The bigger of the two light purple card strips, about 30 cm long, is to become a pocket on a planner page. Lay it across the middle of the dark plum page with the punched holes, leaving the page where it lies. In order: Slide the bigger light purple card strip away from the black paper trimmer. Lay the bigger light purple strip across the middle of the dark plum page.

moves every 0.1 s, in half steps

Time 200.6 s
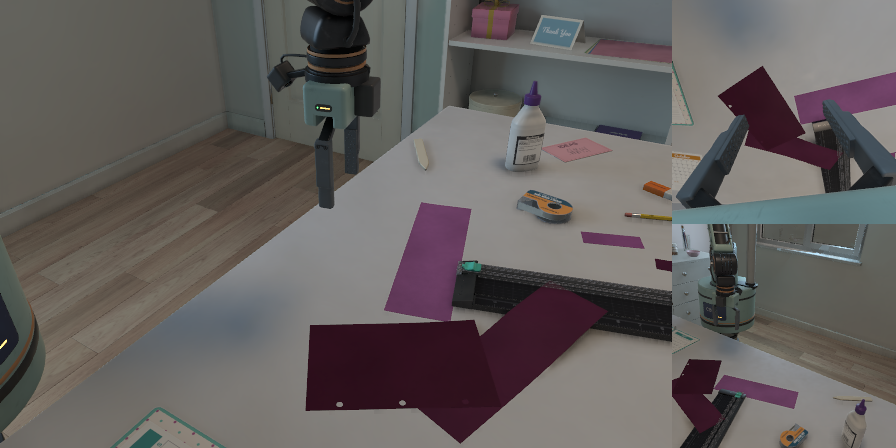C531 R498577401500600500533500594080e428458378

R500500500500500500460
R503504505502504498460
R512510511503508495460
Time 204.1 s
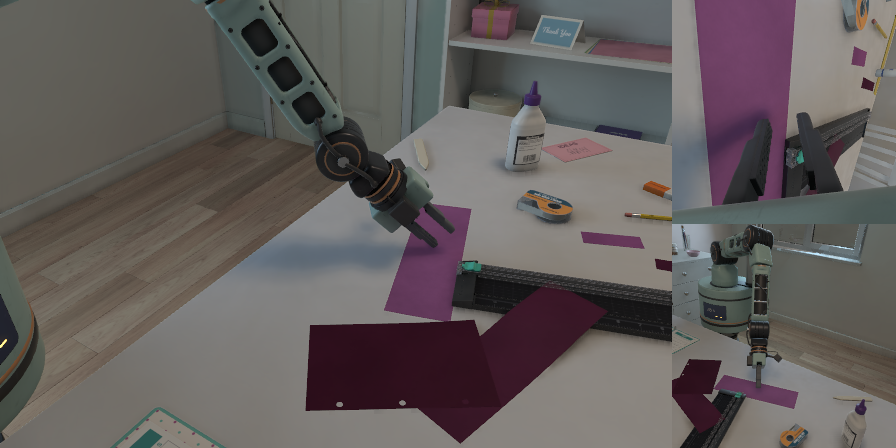C531 R541622436571571505570429505024e443503426

R501530496
R498520498
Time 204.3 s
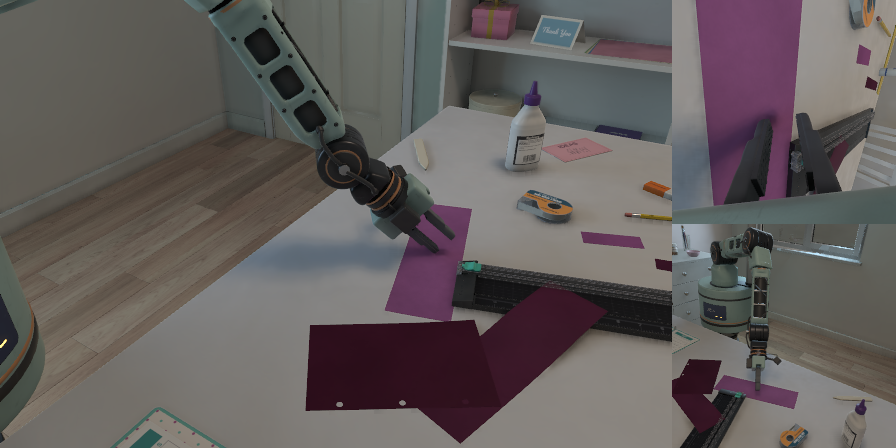C531 R541624436571570505570429505023e443505426

R498518498
hold
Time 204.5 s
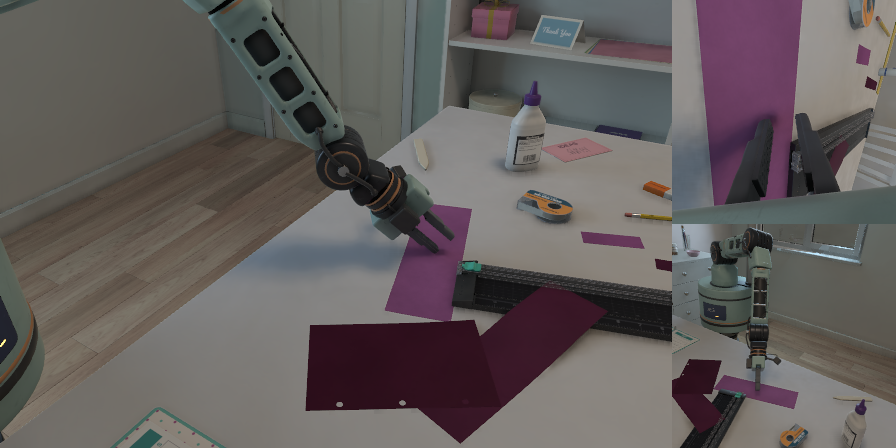C531 R541624436571570505570429505022e444505426

hold
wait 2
Re509506486
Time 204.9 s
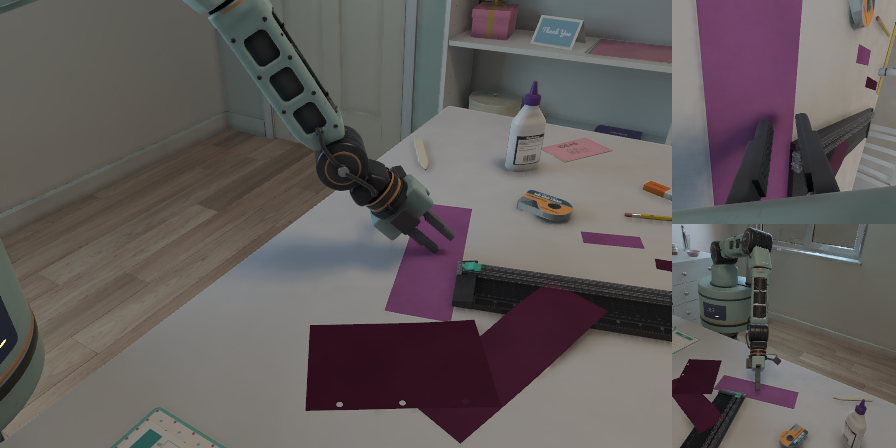C531 R541624436571570505570429505022e444505426

R499516496500500502500e515506477
Re519504465
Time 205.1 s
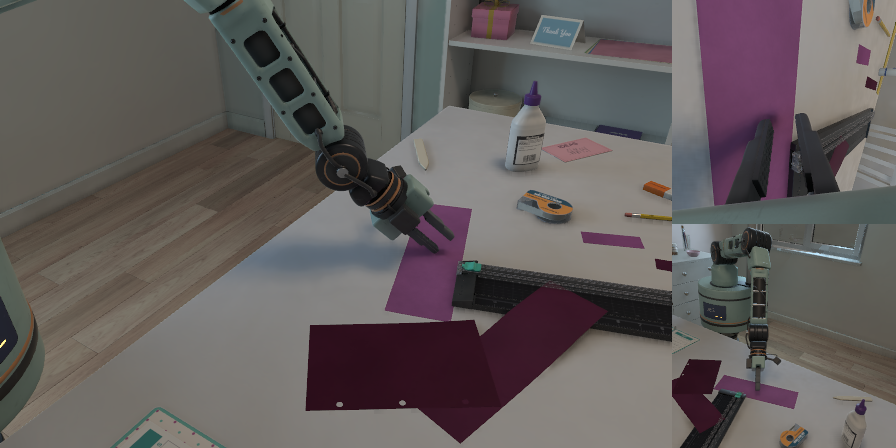C531 R541624436571570505570429505022e444505424

R494516499e516502471
R484514501e508498483
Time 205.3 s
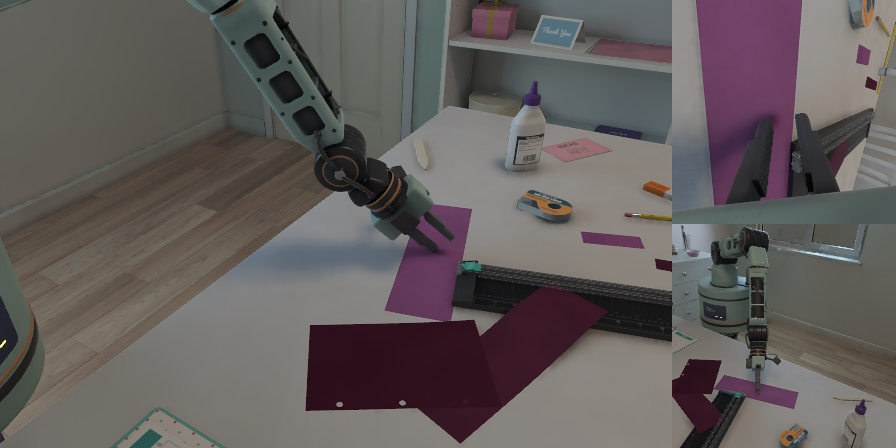C531 R541624436571570505570429504022e446504421

R462512506e496488501
R431510516500502502500e485478515
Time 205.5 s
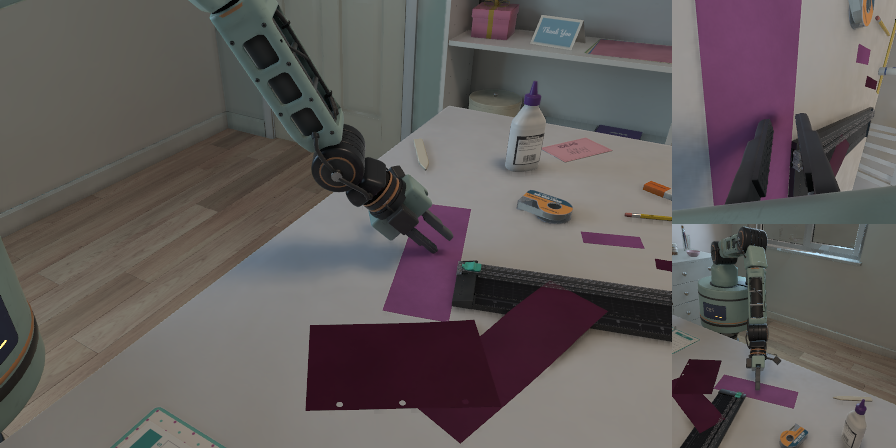C531 R540624436571570505570428504022e446503421

R405508525500504502500
R388508530500508502500
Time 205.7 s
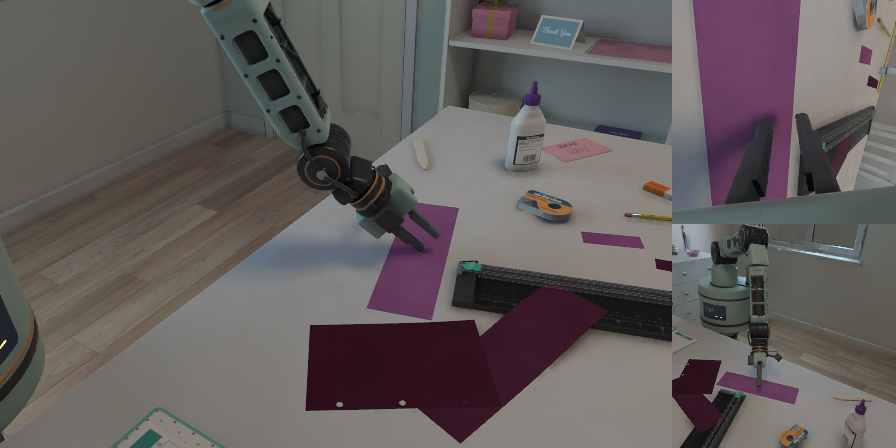C531 R534624438571570504570428504022e444500422

R379508530499512504500
R375508529499516504500
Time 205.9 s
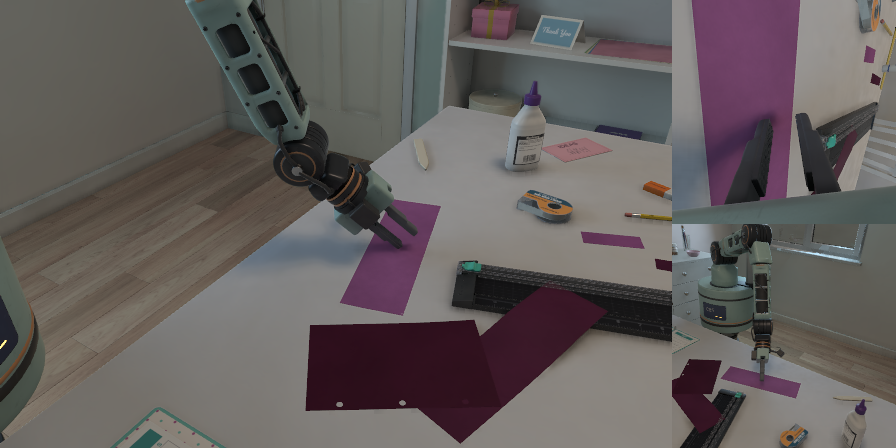C531 R525624440571570503570429502023e441497426

R374508529500520502500
R374508527500522502500
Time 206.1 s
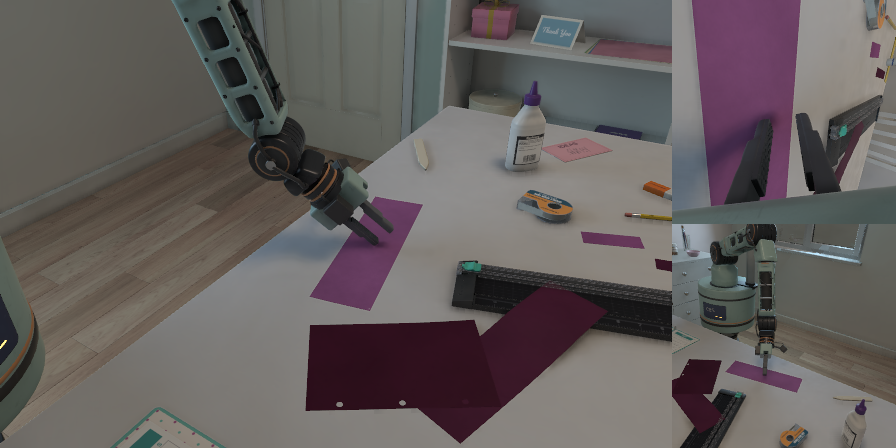C531 R515624442571570499570429498023e437495431

R372508529500522502500e434484572
R372508529498520502500
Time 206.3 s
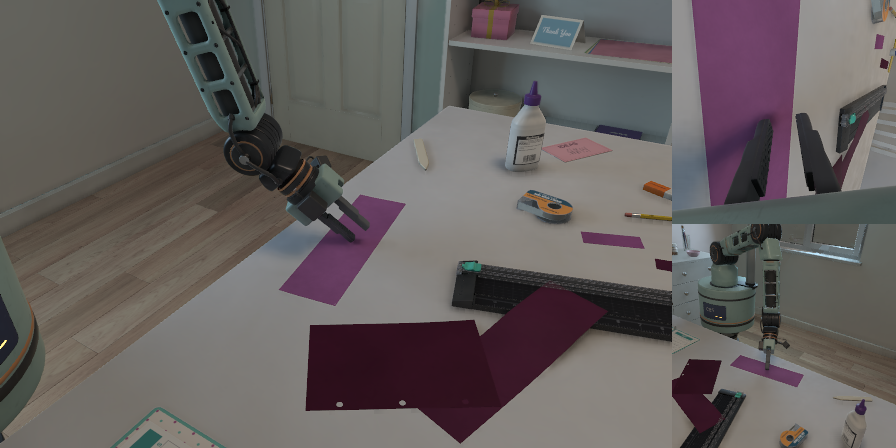C531 R506624444571570495570429494023e432493436

R376508527498520502500
R381508524500518502500
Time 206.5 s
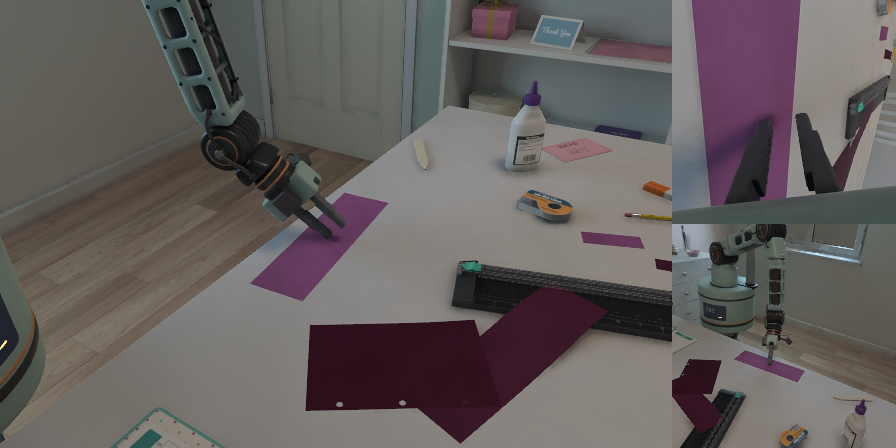C531 R496624447571570491569429491023e426492441

R398508520500516502500
R421508514500512502500
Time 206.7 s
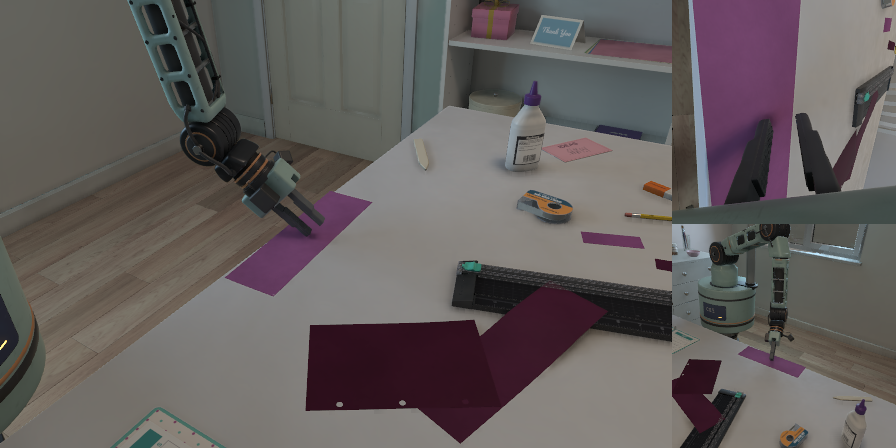C531 R488624448570570488569429487023e422491444

R447500511498510502500
R468490506498508500500
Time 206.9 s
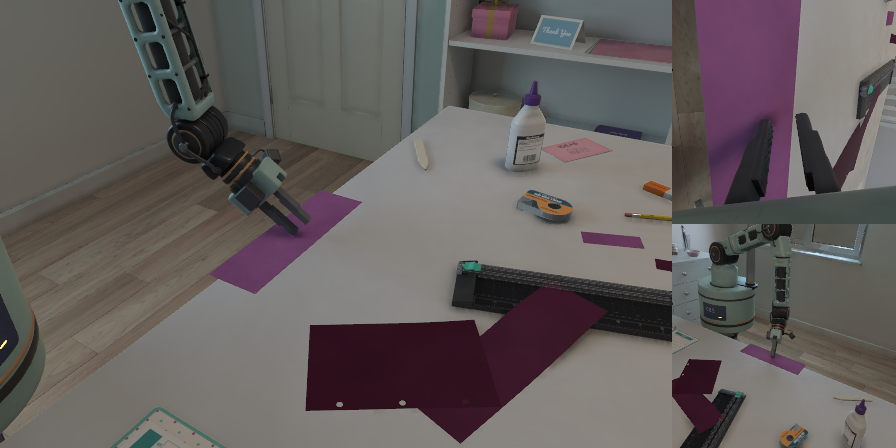C531 R483624449570570485569429485023e420490446

R478480508497510495500
R476474509496514489500
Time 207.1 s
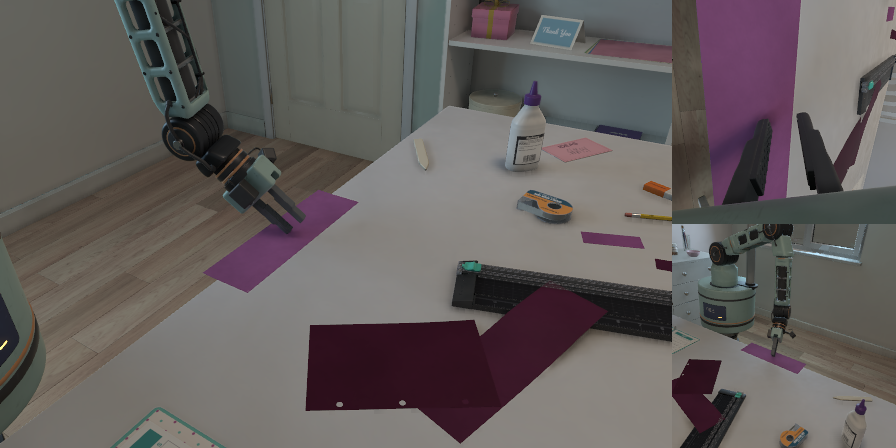C531 R481623450570570483568428484024e418489447

R463474519493520482500
R441482531490524478500
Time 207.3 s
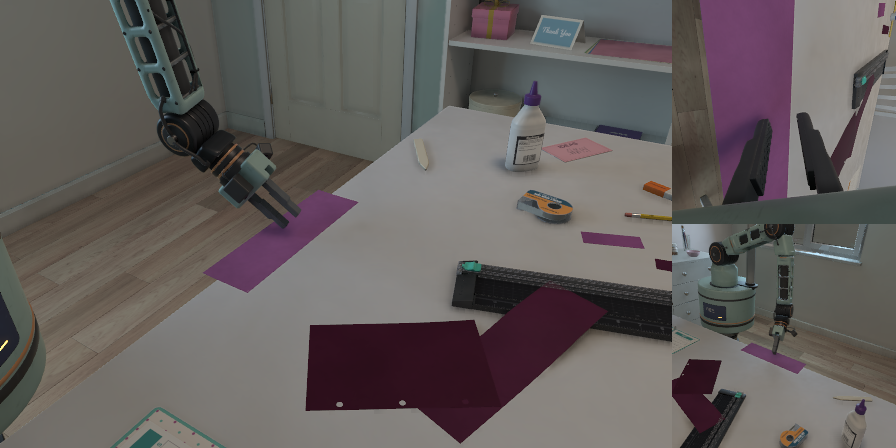C531 R479621451572567480564425482024e415489450

R433496535489526475500e458540553
R432508533489528473500e476556546
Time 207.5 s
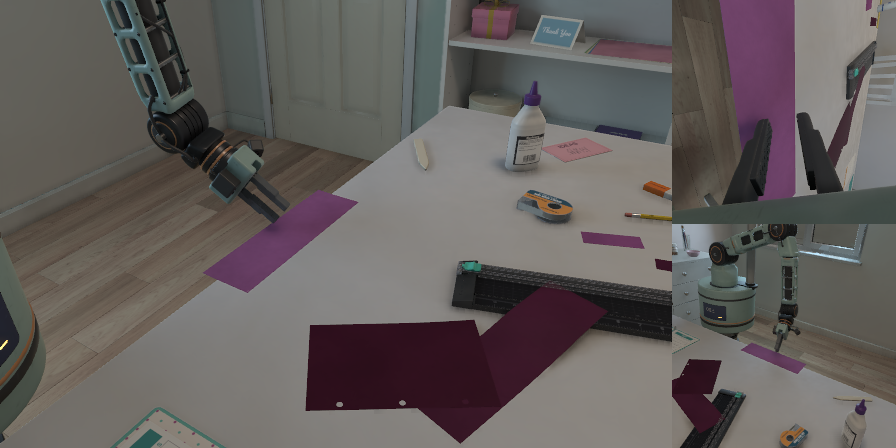C531 R474620454574561473558421480024e411492454

R444520523489528473500e499572535
R461534512489528475500e508586530
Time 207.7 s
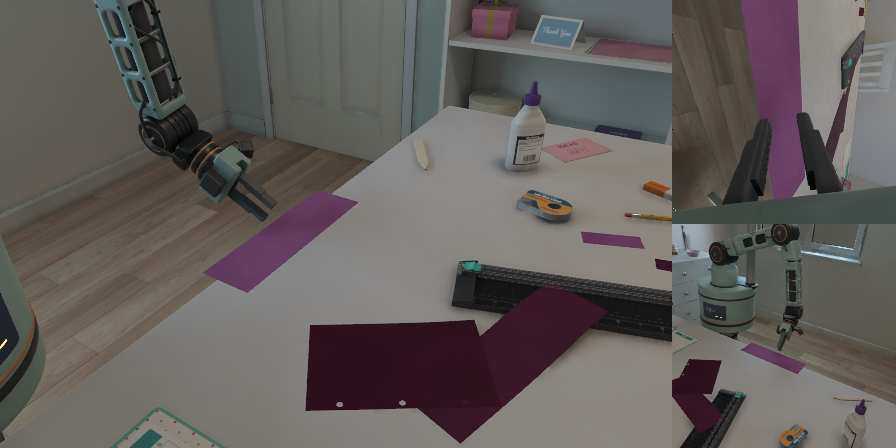C531 R469621456576555465550416478024e410497457

R481536502490526478500e509586526
R500532492492522480500
